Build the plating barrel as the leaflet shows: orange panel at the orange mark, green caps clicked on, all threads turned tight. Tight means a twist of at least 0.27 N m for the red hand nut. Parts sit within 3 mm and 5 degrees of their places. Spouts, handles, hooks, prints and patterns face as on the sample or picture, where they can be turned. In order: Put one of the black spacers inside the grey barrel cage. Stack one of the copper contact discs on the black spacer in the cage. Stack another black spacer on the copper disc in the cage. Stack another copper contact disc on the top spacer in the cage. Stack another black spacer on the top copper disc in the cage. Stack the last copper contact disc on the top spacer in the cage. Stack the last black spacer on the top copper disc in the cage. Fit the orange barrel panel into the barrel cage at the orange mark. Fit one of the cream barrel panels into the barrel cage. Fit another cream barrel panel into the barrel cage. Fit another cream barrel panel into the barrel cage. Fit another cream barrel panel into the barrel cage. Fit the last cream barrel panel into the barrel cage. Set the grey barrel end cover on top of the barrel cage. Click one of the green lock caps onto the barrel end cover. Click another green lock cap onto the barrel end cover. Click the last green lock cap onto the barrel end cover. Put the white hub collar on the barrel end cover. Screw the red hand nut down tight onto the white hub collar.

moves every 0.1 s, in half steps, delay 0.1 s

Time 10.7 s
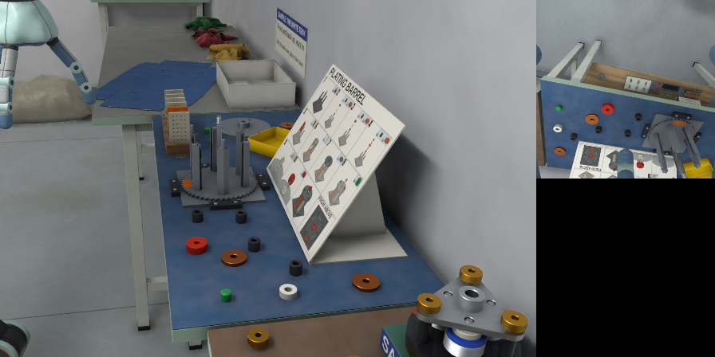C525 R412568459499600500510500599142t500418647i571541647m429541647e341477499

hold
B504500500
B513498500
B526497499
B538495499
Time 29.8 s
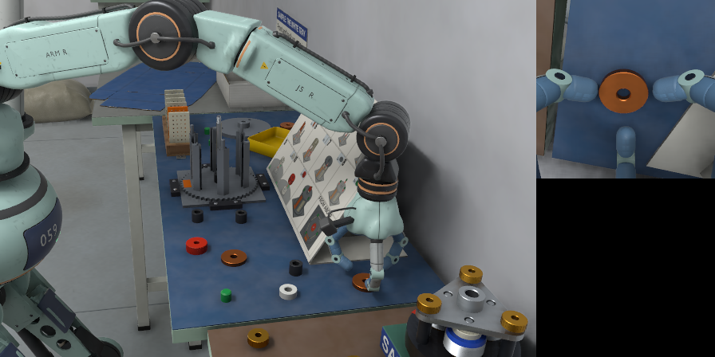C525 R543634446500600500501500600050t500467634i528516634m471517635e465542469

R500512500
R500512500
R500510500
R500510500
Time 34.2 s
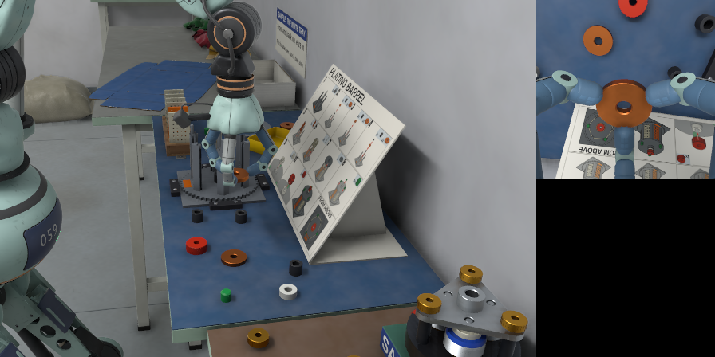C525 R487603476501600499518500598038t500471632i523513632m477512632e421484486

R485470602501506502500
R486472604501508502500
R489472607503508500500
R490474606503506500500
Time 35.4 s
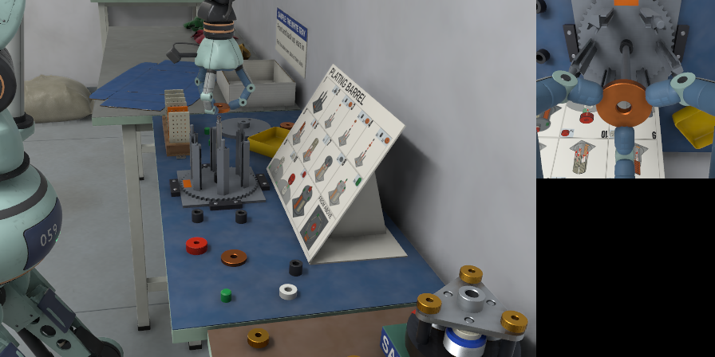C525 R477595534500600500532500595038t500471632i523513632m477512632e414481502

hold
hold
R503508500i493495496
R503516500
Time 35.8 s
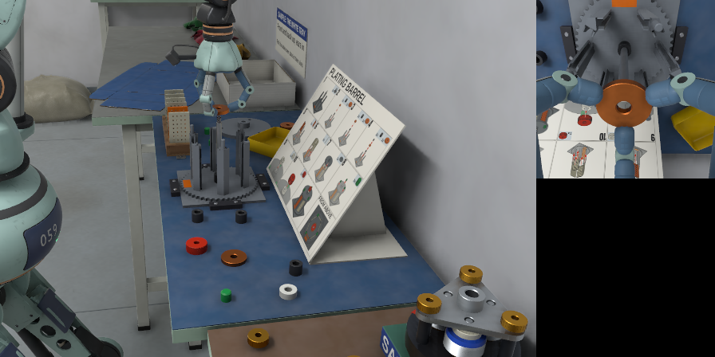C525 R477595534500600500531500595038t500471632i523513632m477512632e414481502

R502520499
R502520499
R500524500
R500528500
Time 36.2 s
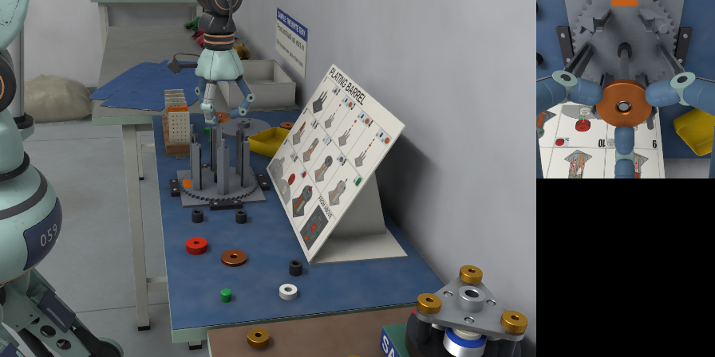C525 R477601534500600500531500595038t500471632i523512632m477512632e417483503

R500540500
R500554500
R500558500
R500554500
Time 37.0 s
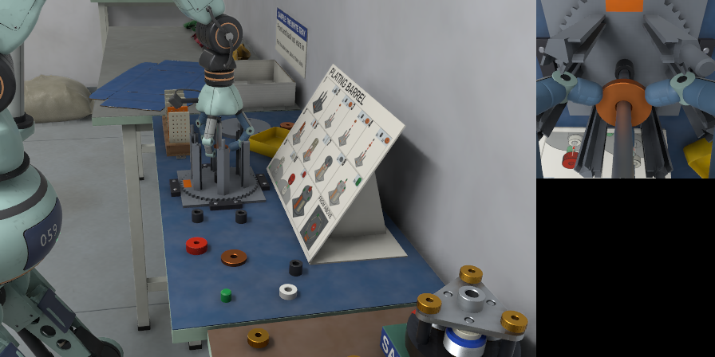C525 R477618534500600500531500595038t500471632i524512631m477512632e427489507

hold
Rt500505498i495496498m505497498
R500498500t500502499i498499499m502499499
Rt500499500i501501500m499500500
R500496500t500497500i503502500m497501500
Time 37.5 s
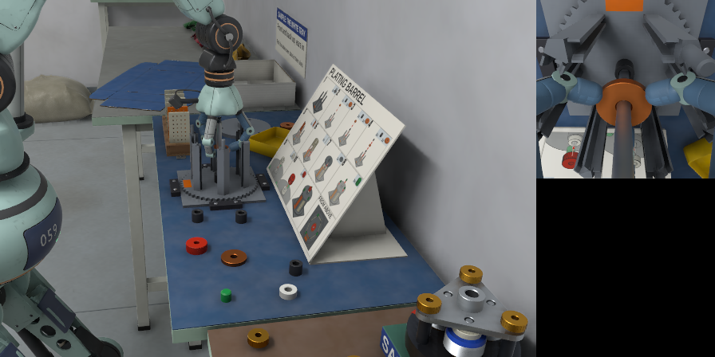C525 R477617534500600500531500595039t500471632i524513632m477513632e427489507

R500486500t500495502i504502502m496502501
R500472500t500495503i505503503m494504503
R500446500t500497503
R500424500i502502502
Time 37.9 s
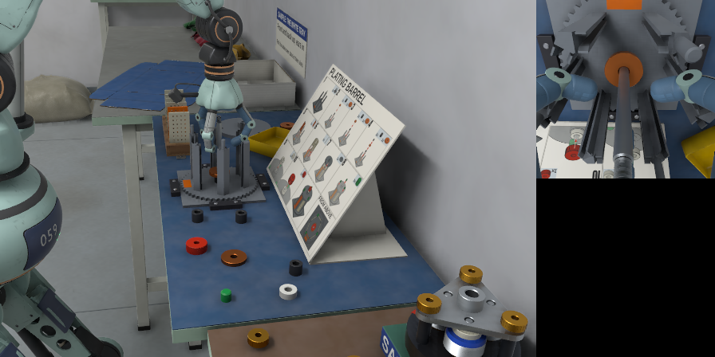C525 R477613534500600500531500595050t500466635i528515634m472515634e425487506

R497412500
R499414498m500501501
R500436500i500501500
R501462502
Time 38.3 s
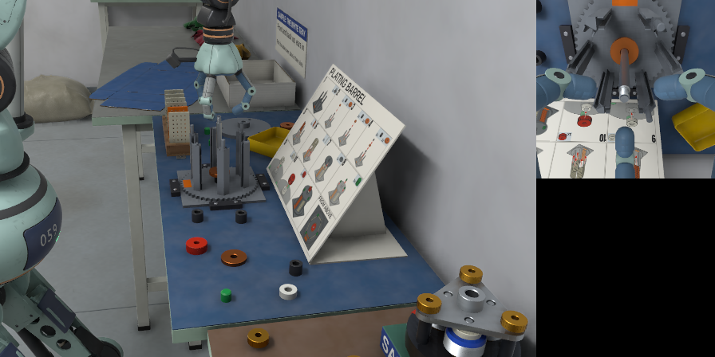C525 R477595533500600500531500595053t500465636i530517635m470517635e415481502

R500482500
hold
R500500500
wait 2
B499503500
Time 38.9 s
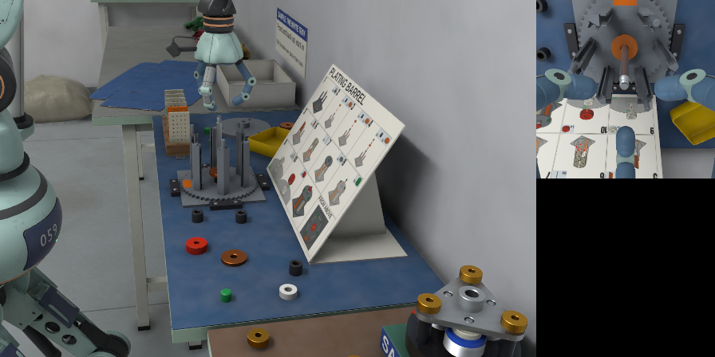C525 R477591534500600500531500595053t500465636i530517635m470517636e413480501

B498509500
B497516500
B496523500
B494528499
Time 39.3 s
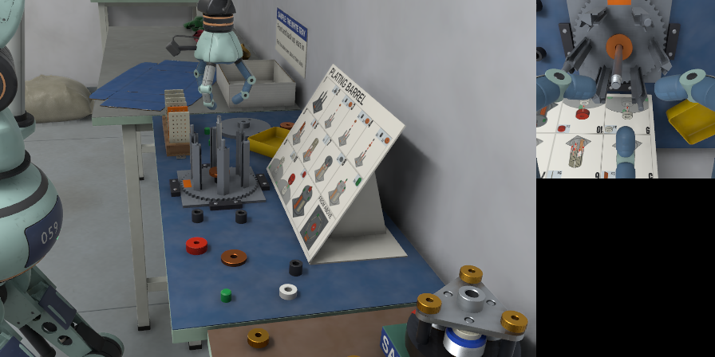C525 R477591537500600500531500595053t500465636i530517635m470517636e412480505

B493531499
B493533499
B493534500
B493533500
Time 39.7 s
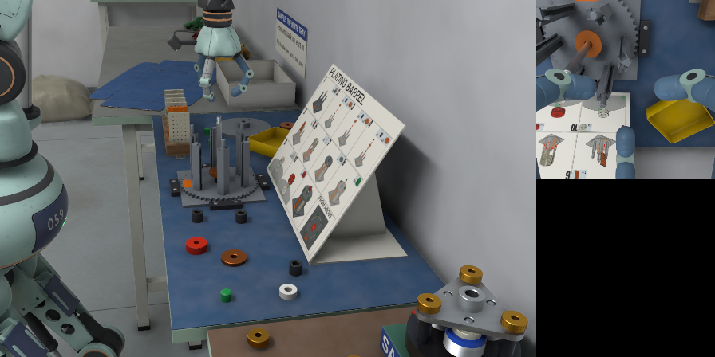C525 R475591550500600500532500595053t500465636i530517635m470517636e411480518

B493532499
B494529499
B495525500
B496520500
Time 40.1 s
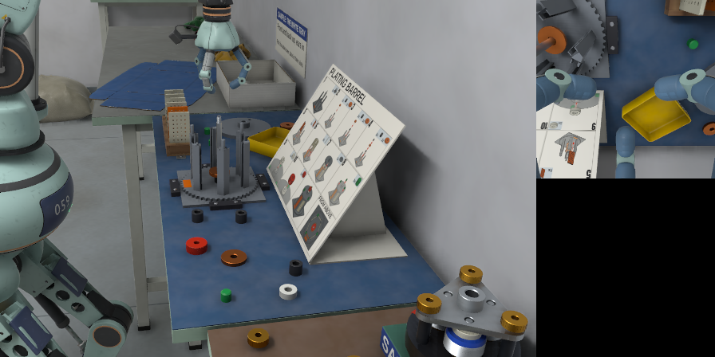C525 R474591565500600500532500595053t500465636i530517635m470517636e409480532

B497513500
B499507500
hold
hold
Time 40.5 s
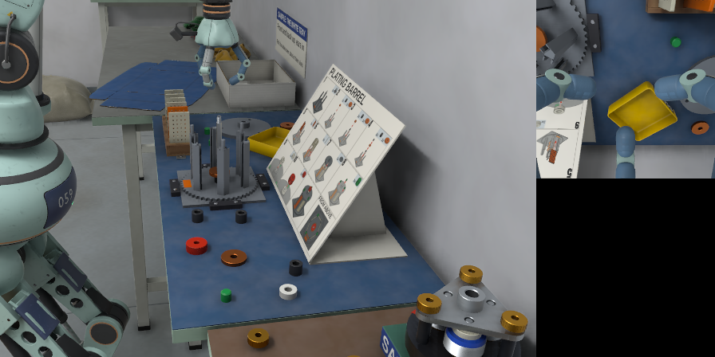C525 R473591572500600500532500595053t500465636i530517635m470517636e409480539

hold
hold
hold
hold
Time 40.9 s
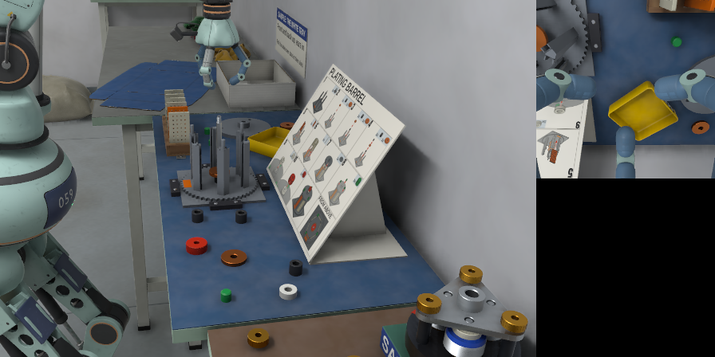C525 R474591571500600500532500595053t500465636i530517635m470517636e409480539

hold
R501488494500498500500t500506497i496497498m504498497
R504476482500496500500
R510468456500492500500m504498497
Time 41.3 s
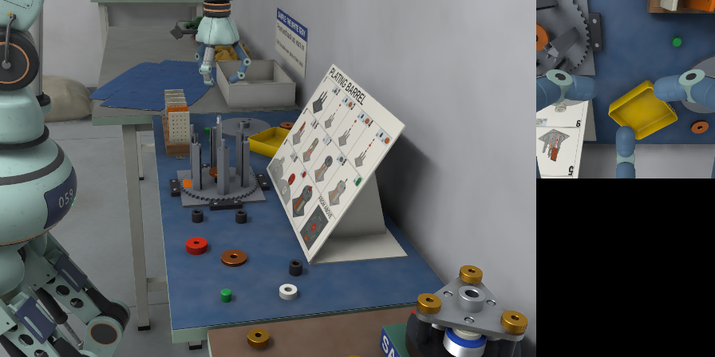C525 R474589570500600500530500595046t500470634i527515634m473516634e408480538

R514466431500488500500t500501499i497499499m503498499
R519470410500488500500i497499499m503498500
R519478400498486501500t500501500
R523488395497486500500t500498501i497498499m502499499
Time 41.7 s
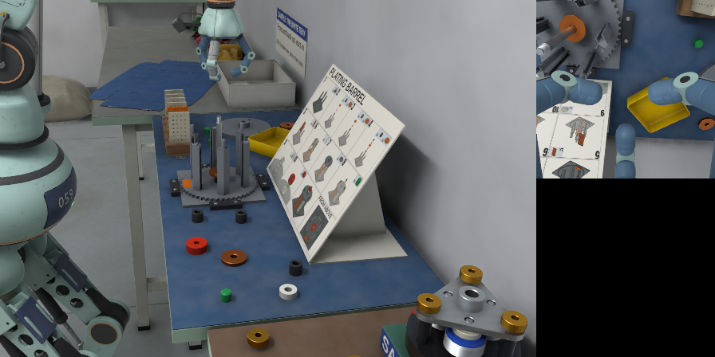C525 R477583554500600501523499597041t500471633i524514633m476514633e404478534

R524498394499486498500t500503500i499499500m501500500
R523508395499484498500
R523518395497484500500
R521530399497486500500
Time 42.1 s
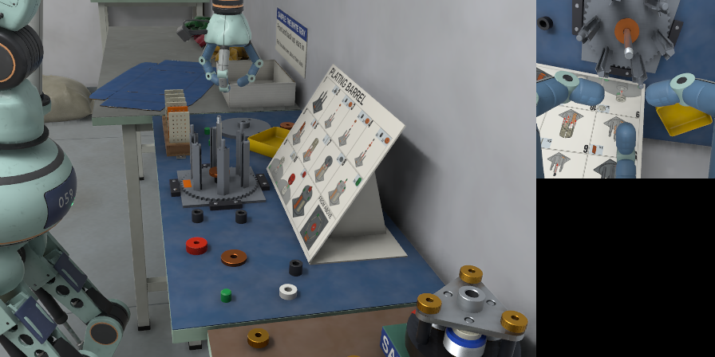C525 R482583531500600501511499599038t500473633i523513633m477514633e405478530

R521542403497486500500
R520556409497484500500
R517568418498484501500
R514580431497486500500
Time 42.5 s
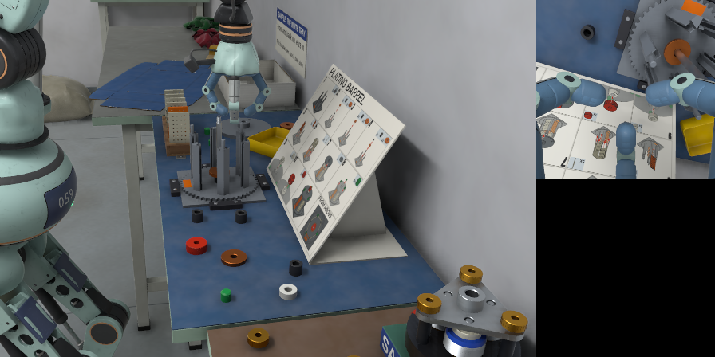C525 R487593511500600501500499600037t500474633i523513633m477514633e414482525

R514590441499486498500
R510596456499486498500
R508600467497486500500
R505598479497486500500
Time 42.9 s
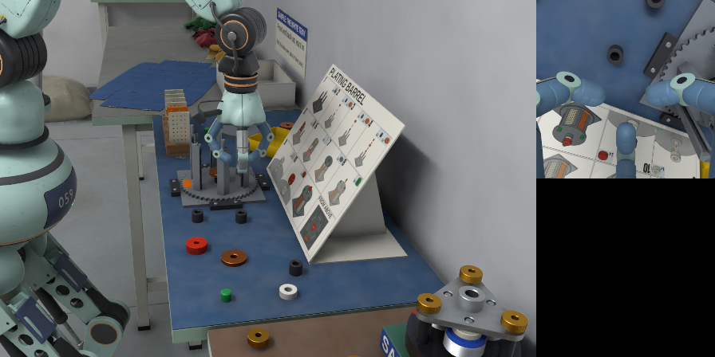C525 R489613499500600501489499599037t500474633i523513633m477514633e426490518

R503588488499488498500
R501566494499492498500
R500540497499494498500
R500518500
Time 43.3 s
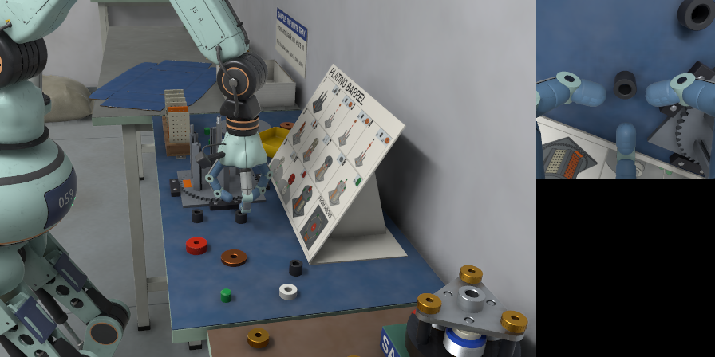C525 R490630496500600500481500598037t500474633i523513633m477514633e437499514

R500504500500500500500
hold
hold
R498512501
R498522501
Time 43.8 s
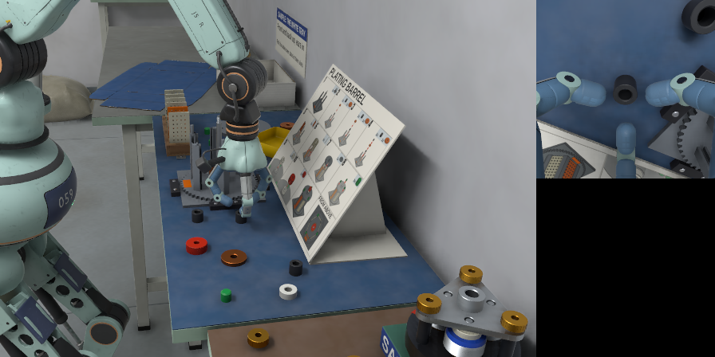C525 R490631496500600500480500598037t500474633i523513633m477514633e438501514

R500528500
R500526500
R500516500
hold
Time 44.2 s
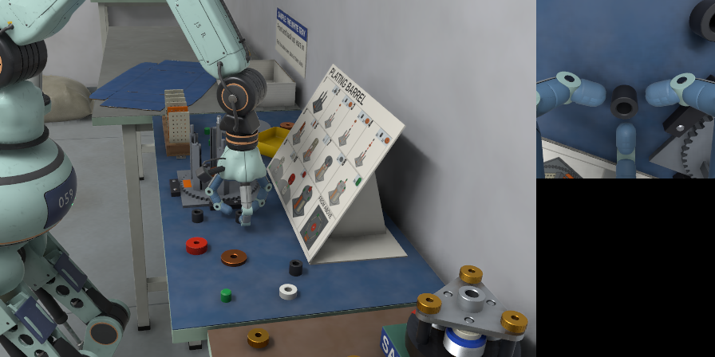C525 R490637497500600500480500598037t500474633i523513633m477514633e441504513

hold
hold
Rt500504500i495497500m504497500
hold
Rt500504500m505497500
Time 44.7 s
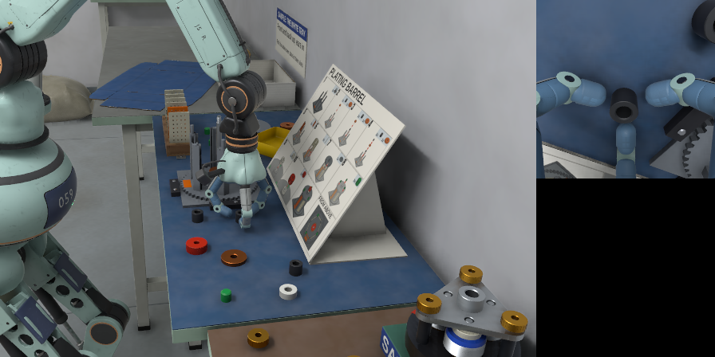C525 R490637497500600500480500598033t500475633i521512633m478513633e441504513

Rt500503500i495497500m505497500
Rt500503500i495497500m505497500
Rt500503500m505497500
Rt500504500i495497500m505497500
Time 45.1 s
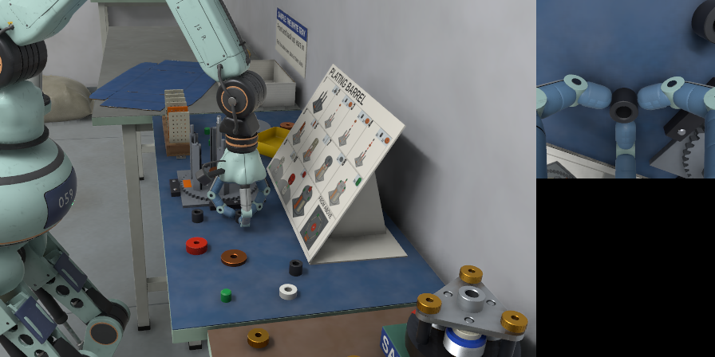C525 R490637497500600500480500598023t500479633i516509633m483510633e441504513

Rt500504500i495497500m505497500
Rt500500499i498499498m502499498
Rt500503497i495497495m505497495
Rt500505495i492495493m508495493
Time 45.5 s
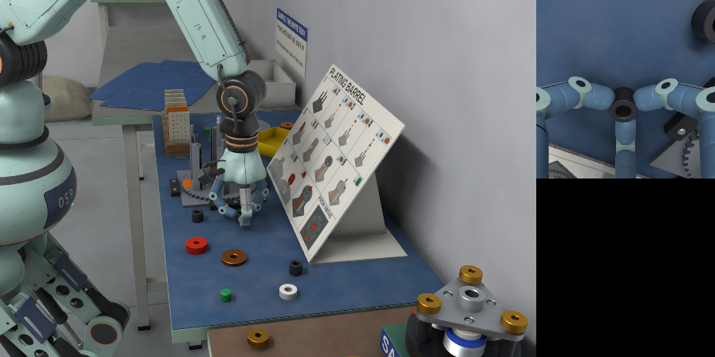C525 R490637497500600500480500598018t500481634i514508634m486508634e441504513

Rt500507496i491495494m509495494
R500494500t500506497
R500482500
R500464500
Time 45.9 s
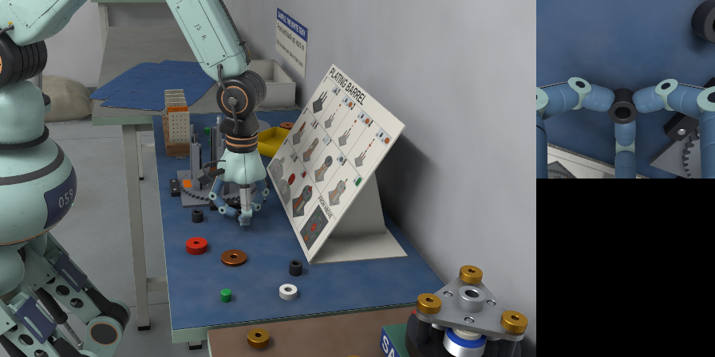C525 R490637497500600500480500598017t500482632i513507632m487507632e441504513

R500442500
R498422501500502500500
R498410504500506500500
R495406511500512500500
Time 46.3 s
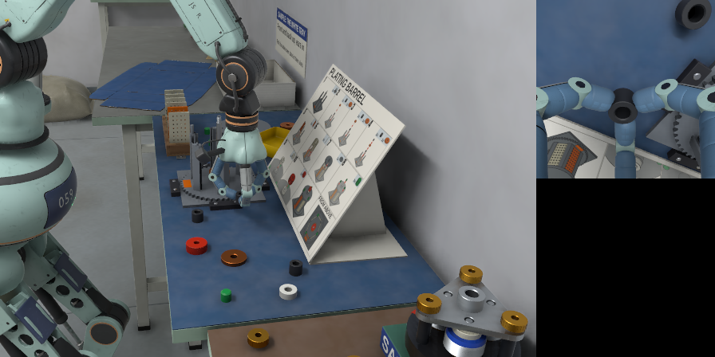C525 R490624497500600500481500598017t500481632i513507632m487507632e434497515

R492404523501518502500
R488412538501524502500
R484422553500526500500
R478432565500526500500
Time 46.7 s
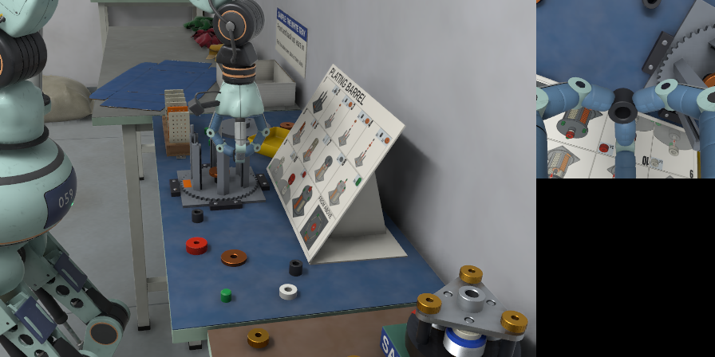C525 R488604501500600500494500600017t500481632i513507632m487507632e422487520

R474440573501524502500
R473452579501524502500
R472466584503526500500
R472484584503524500500
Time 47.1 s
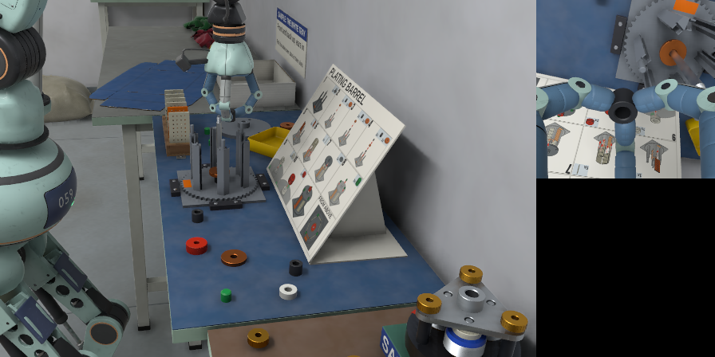C525 R483591517500600499513501599016t500481632i513507632m487507632e410480526

R475506575501522502500
R482522553501518502500
R492526526503512500500
R499520508
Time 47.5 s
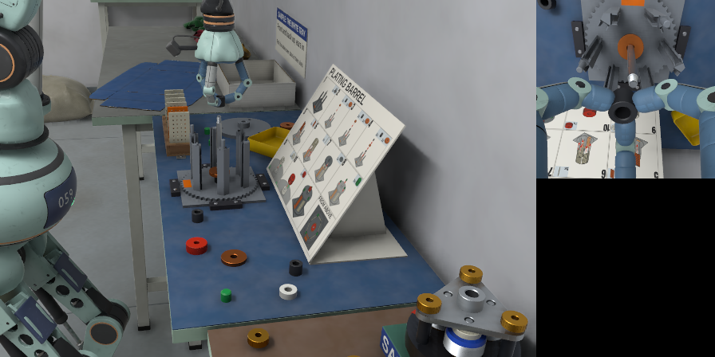C525 R477591533500600499530501596016t500481632i513507632m487507632e406479530

hold
R500502500500500500500
hold
hold
R501508502
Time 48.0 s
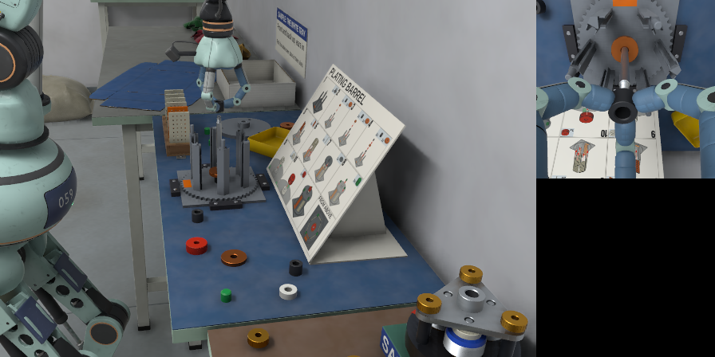C525 R477593534500600500532500595016t500481632i513507632m487507632e407479530

R501518502
R501522502
R501524502
R500526500
